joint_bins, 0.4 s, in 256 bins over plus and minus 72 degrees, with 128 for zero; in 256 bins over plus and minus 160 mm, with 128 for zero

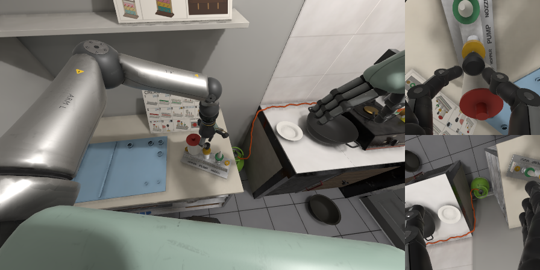R joints 170 46 -146 116 -84 46 46, 410 -344 1360, 0 0 -100, 0 100 0, 126, tips 0 -75 145, 23 74 147, 0 74 147, -23 74 147. L joints 100 11 -113 94 -68 8 142, 508 20 1039, 0 0 -100, -86 51 0, 25, tips 0 22 145, 23 -102 129, 0 -21 146, -23 -103 129. Torso joints 887. Base. Camera 129 5 1605, 60 6 -80, 10 -99 0

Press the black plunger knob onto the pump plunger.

128 128 128 128 128 128 128 255 128 128 128 128 128 128 128 128 128 128 128 128 127 128 127 127 129 127 128 23 128 124 128 128 128 128 128 132 128 128 128 128 128 128 128 128
